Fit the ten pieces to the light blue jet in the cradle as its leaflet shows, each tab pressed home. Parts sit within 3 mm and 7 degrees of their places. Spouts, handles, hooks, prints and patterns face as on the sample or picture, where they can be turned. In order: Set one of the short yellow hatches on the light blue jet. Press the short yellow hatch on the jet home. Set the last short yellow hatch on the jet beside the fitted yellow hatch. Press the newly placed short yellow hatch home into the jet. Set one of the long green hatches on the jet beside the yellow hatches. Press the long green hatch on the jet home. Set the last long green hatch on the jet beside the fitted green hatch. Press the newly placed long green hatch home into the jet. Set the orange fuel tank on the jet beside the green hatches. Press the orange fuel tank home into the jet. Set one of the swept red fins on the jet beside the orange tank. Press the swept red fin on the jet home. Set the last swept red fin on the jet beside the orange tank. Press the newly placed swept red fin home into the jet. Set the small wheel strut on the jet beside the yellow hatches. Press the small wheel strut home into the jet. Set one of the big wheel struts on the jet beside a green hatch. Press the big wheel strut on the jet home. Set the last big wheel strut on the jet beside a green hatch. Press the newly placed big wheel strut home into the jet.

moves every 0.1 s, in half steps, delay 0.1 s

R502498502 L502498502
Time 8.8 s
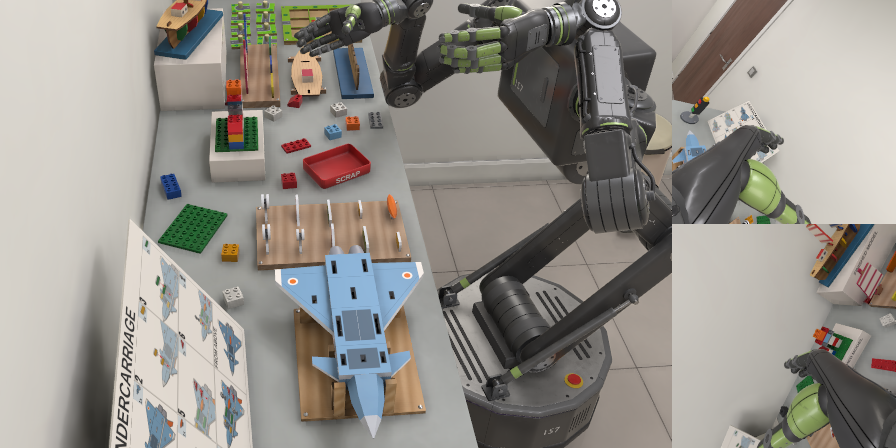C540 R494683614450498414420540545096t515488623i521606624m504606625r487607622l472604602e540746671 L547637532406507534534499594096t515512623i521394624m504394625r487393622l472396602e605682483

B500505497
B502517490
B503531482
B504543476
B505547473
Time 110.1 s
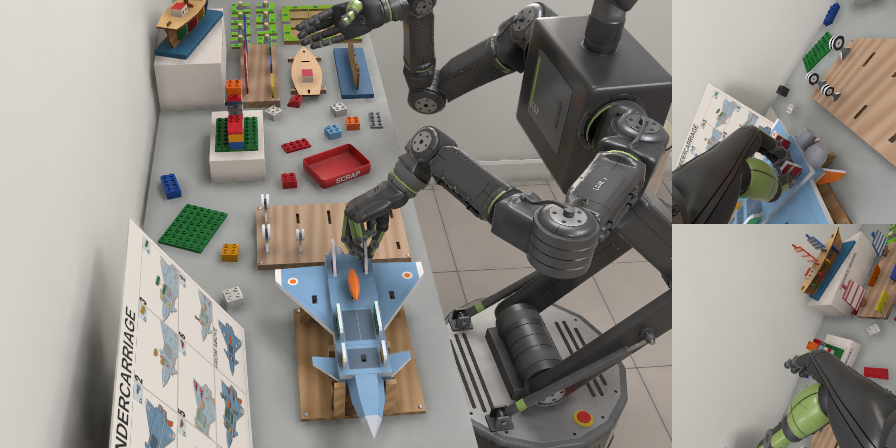C540 R493683621441498419425540554096t515488623i521606624m504606625r487607622l472604602e557746666 L515737512498595468600504505001t515462624i524445625m507447625r490457556l478458550e584688466

hold
hold
hold
L502498502
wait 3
L502500500t500494498i499502499m499504498
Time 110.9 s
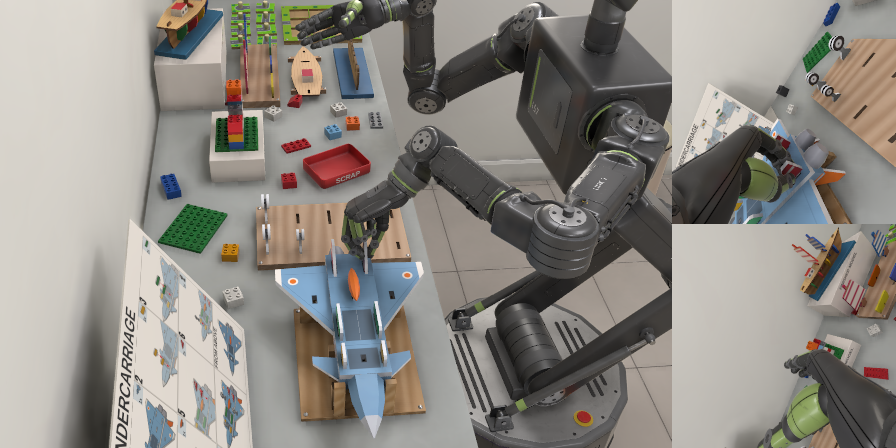C540 R493683621441498419425540554096t515488623i521606624m504606625r487607622l472604602e557746666 L515737513498595468600504505001t515462624i524445625m507447625r490457556l478458550e583688466

Lt500501500i500501500m500501500
Lt500502500i500498500m500498500
L502496500502500500500t500504500i500496500m500496500
L502486500506498500500t500506500i500492500m500491500r500501502l500501501
L500474498514496500500i500494500r500504504l501502505
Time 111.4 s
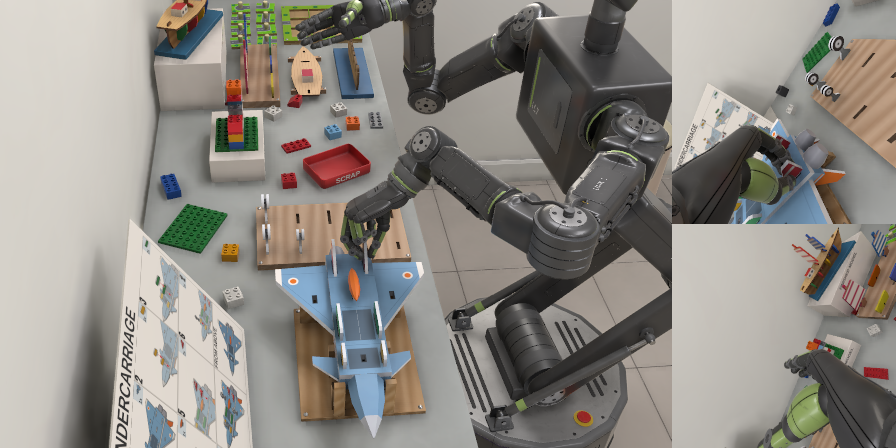C540 R493683621441498419425540554096t515488623i521606624m504606625r487607622l472604602e557746666 L515736513498595470600503505010t515466625i524441625m507442625r490457556l478458551e584687465

L500462498524494500500t500503500i500497500m500496500r500501505l500501504
L500458498530492500500r500501503l501502504
L500470500522496500500r500499504l500501504
Lm499500500l501501504
Lr500499503
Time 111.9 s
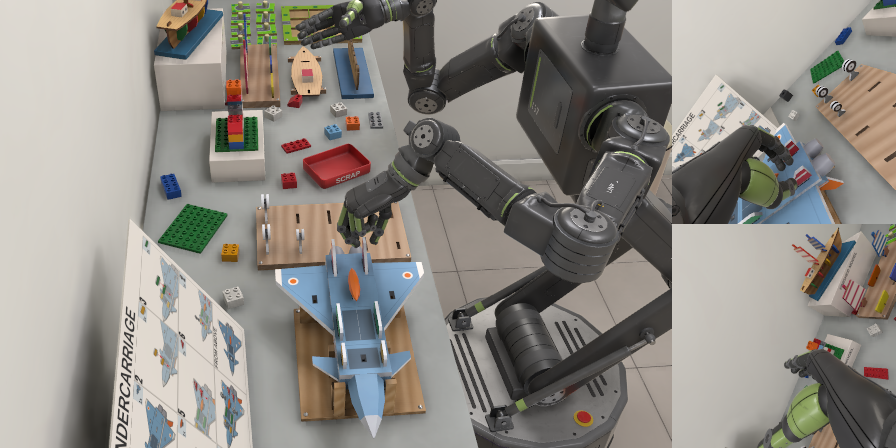C540 R493683621441498419425540554096t515488623i521606624m504606625r487607622l472604602e557746666 L515729513499599487600502509017t515469625i524438625m507437625r490459562l478461557e588686463

Lr500500502
L500498500502498500500t500494500i500504501m500505500r500501502l500500501
L496498506510496498500r500501502
L494498510516496498500t500494500i500505500m500506500
L496498508512498498500t500495500i500507500m500506500
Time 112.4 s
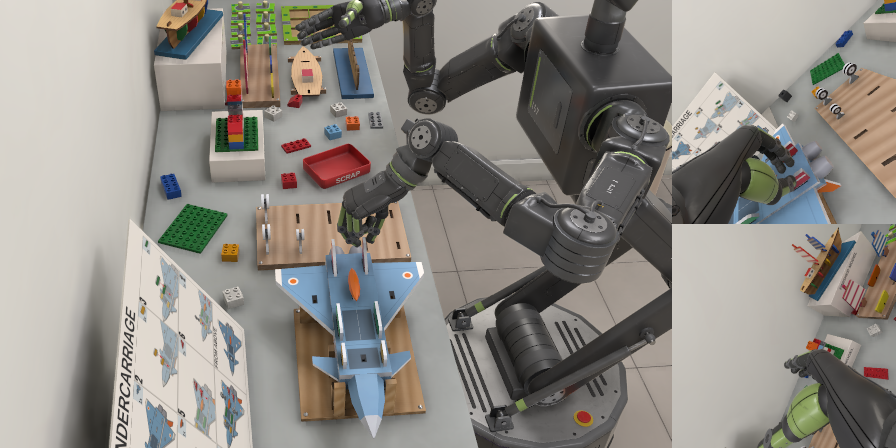C540 R493683621441498419425540554096t515488623i521606624m504606625r487607622l472604602e557746666 L514730514500600494599500511007t515463625i524442626m506442626r490460566l479461560e588687463

Lt500495500i500507500m500506500
L502500500t500495500i500506500m500505500
Lt500495499i499504499m500503499
Lt500491497i499506498m500505498r500500498l500499498
Lt501489496i498506497m500506497r500500497l501500497
Lt500496499i499503499m500503499r500500497l501500497
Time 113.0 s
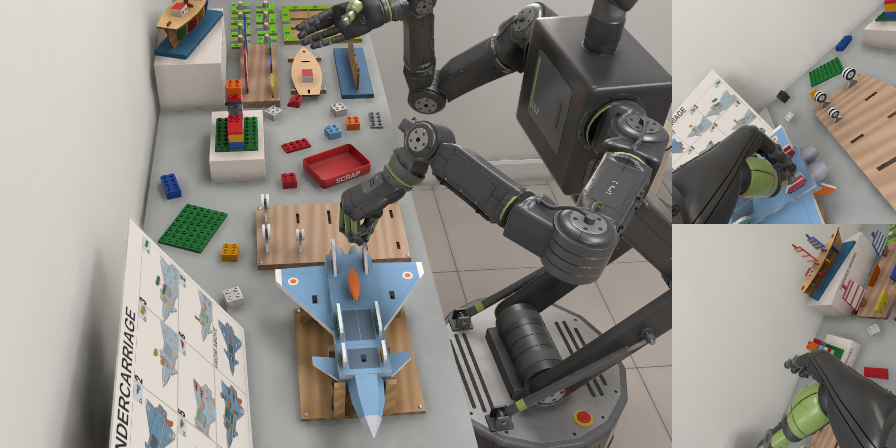C540 R493683621441498419425540554096t515488623i521606624m504606625r487607622l472604602e557746666 L514730515501600496599500512000t515458624i524449626m506449625r490460566l479461559e589687463

Lr500500497l500500498
Lm499502499l500499498
Lt500497499i500502499r500499499l500499499
Ll500500501
L502500502t500496499r500500501
L504502502i499502499
L504508502
